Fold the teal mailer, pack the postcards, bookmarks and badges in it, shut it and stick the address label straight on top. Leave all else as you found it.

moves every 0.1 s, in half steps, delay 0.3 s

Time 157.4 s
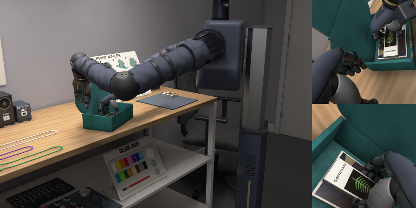C515 R443624650500600500406500535045t515518624i521577625m505578625r487577622l473575609e511560707 L426594608500600500517500402062t515491624i521415625m504415625r488414622l472412609e475556522

R500502500t501512498i500493499m500497499r500498500
Rt499500500i501500500m500499500r500501500
Rt500499500i500502500m500502500r500502500l500502500
Rt500498500i500503500m500503500r500503500l500503500
Rt500497500i500504500m500504500r500504500l500505500
Rt500491500i500508500m500508500r500507500l500511500
Rt500491500i500511500r500507500l500511500
Ri500511500
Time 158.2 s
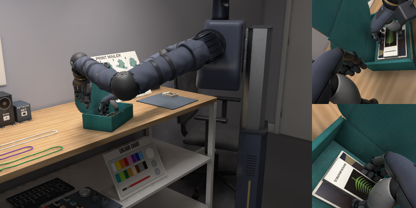C515 R443624650500600500406500535050t515515624i521579625m504580625r487580622l473577609e511561707 L426594608500600500517500402062t515491624i521415625m504415625r488414622l472412609e475556522

Ri500508499l500503499
hold
Ri500498500m499501501
Ri500495501
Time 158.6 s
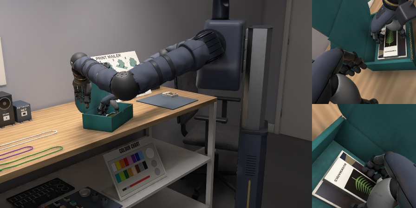C515 R443625650500600500406500535067t515506624i521590625m504587625r487587622l473589609e511561707 L426594608500600500517500402062t515491624i521415625m504415625r488414622l472412609e475556522

Rt500501500
hold
R500496500
R500486502m500502500
